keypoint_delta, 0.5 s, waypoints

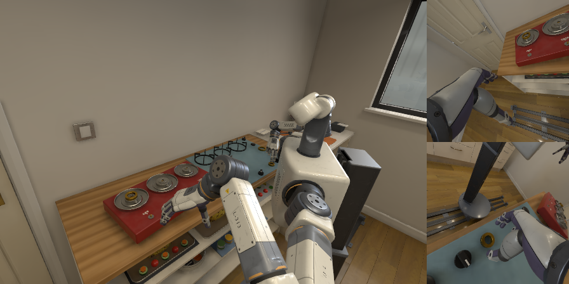R 456 687 1265, 0 100 -1, -29 0 -96, 67, tips 15 6 124, 24 88 126, 6 88 125, -10 40 66, -22 39 59. L -45 463 450, 0 100 0, 98 0 -22, 96, tips 15 12 123, 21 -106 124, 4 -106 125, -13 -107 122, -28 -104 102. Base. Camera 754, 3 42 91, 100 -6 0

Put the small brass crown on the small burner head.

R500515500498500496501501505t500500500i500501500m500501500r500500500l500500500 L500500500 B500500500
